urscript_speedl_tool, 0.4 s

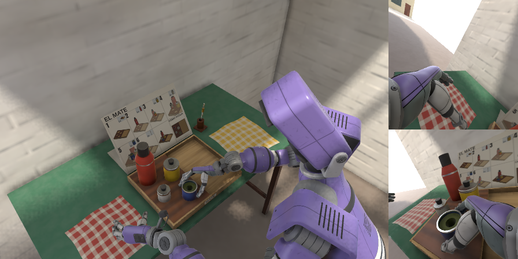R -15 1081 774, -48 61 -63, -81 -2 59, 77, tips 16 4 125, 21 97 127, 4 95 126, -13 94 122. L -229 981 574, -31 50 81, 93 -1 36, 95, tips 15 8 124, 21 -102 126, 4 -102 126, -12 -102 122. Base. Camera 1154, 0 68 73, 100 0 0

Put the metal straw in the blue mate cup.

speedl(in_tool([0.004, -0.001, -0.011, 0.00, 0.00, 0.00]), a=5) # right
rq_move(12) # right
set_thumb([0.000, 0.003, 0.000]) # right
set_index([0.000, 0.009, -0.002]) # right
set_middle([0.000, 0.000, 0.000]) # right
set_ring([0.000, 0.000, 0.000]) # right
speedl(in_tool([0.000, 0.000, 0.000, 0.00, 0.00, 0.00]), a=5) # left
rq_move(2) # left
set_thumb([0.000, 0.000, 0.000]) # left
set_index([0.000, 0.000, 0.000]) # left
set_middle([0.000, 0.000, 0.000]) # left
set_ring([0.000, 0.000, 0.000]) # left
set_base([0.000, 0.000, 0.000])
